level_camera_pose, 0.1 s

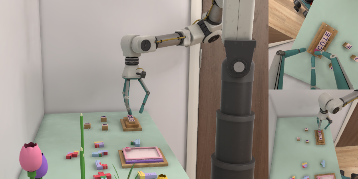R -11 416 1585, 0 100 0, -99 0 -11, 29, tips 0 -38 200, 9 7 203, -11 6 200. Base. Camera 466, 0 20 98, 100 0 0
R497604646500600500401500489029t500500500i500500500m500500500 B500500500

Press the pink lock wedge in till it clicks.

R497604646500600500401500489028t500500501i499499500m500500501
